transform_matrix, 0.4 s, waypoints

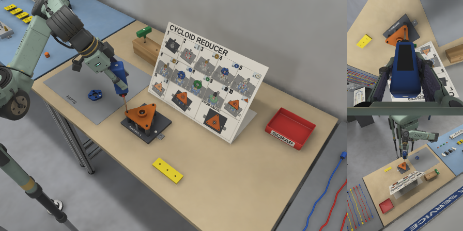R 508 -294 228, 36 -25 -90, 60 80 1, 41. Base. Camera 131 -858 831, 47 43 -77, 65 -76 -2
matrix: -0.718 0.597 0.359 0.508 0.540 0.802 -0.255 -0.294 -0.440 0.011 -0.898 0.228; gripper: 0.041
base: 0.000 0.000 0.000

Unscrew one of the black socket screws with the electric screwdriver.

matrix: -0.718 0.598 0.356 0.507 0.542 0.801 -0.254 -0.293 -0.437 0.010 -0.899 0.231; gripper: 0.032
